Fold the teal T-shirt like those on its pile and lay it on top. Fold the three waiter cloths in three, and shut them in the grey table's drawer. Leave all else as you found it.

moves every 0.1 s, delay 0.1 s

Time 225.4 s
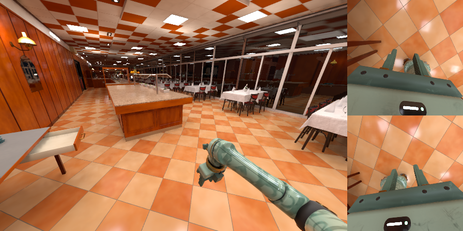C520 R536619342489597524590499543044e597596295 L382619269488597523590500543044e367561189 E475520

B521500500
B519500500
B518500500
B518500500
B517500499
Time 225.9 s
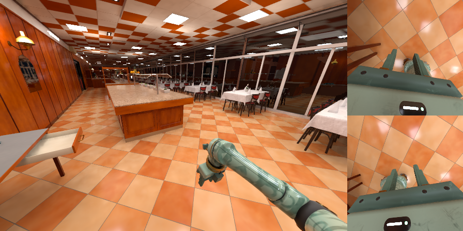C520 R536619342489597524590499543044e597596295 L382619269488597523590500543044e367561188 E475520

B515500499
B514500500
B513500500
B511500500
B510500500
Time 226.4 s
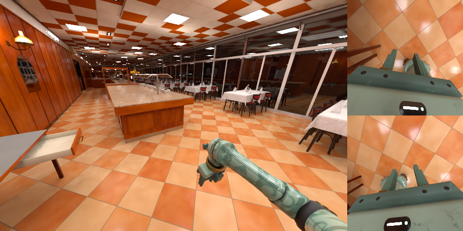C520 R536619342489597524590499543044e597596295 L382619269488597523590500543044e368561188 E475520

B509500500
B508500500
B506500500
B505500500
B503500500
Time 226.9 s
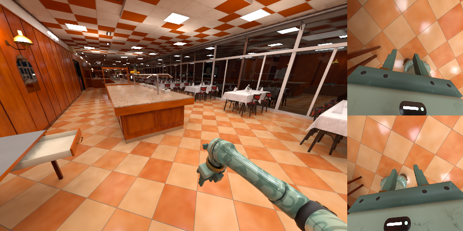C520 R536619342490597524590499543044e597596294 L382619269488597523590500543044e368561188 E475520

B502500500
hold
hold
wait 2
B502499502
B503497505
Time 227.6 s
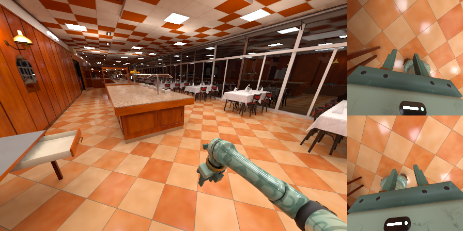C520 R536619342489597524590499543044e597596295 L382619269488597523590500543044e368561188 E475520

B505495509
B507493511
B509492514
B510491516
B512489519
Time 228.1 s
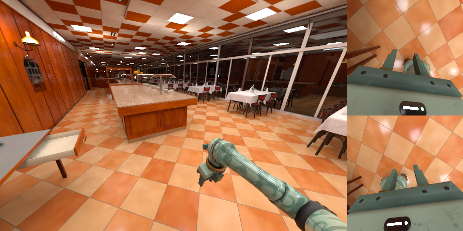C520 R536619342489597524590499543044e597596296 L382619269488597523590500543044e368561187 E475520

B514487522
B516486525
B517485527
B519483529
B520482531
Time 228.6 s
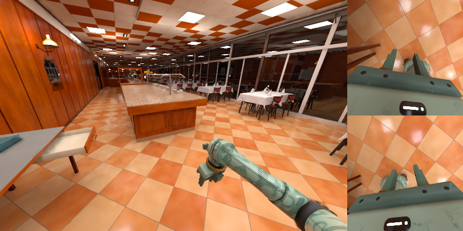C520 R536619342490597524590499543044e597596295 L382619269488597523590500543044e368561188 E475520

B522481534
B523480536
B525478538
B526477540
B528476542
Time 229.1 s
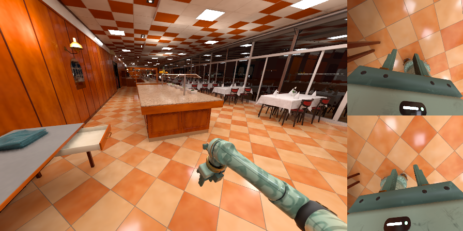C520 R536619342490597524590499543044e597596298 L382619269488597524590500543044e369561187 E475520

B529475544
B530475546
B530474547
B531473548
B532472550
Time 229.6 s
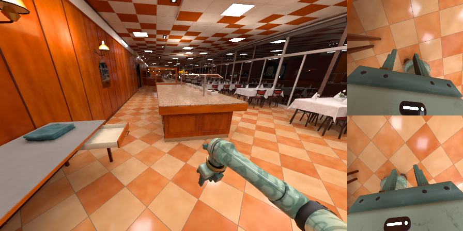C520 R536619342490597524590499543044e596596298 L382619269488597523590500543044e369561187 E475520

B534472551
B534471552
B534470553
B535470553
B536470554
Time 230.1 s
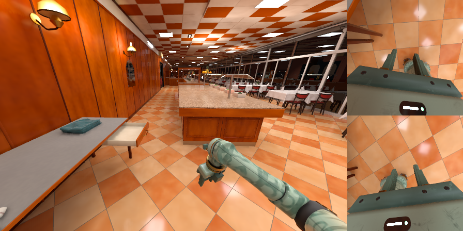C520 R536619342490597524590499543044e596596298 L382619269488597523590500543044e369560187 E475520

B536470554
B536470555
B536470555
B535469555
B535469554
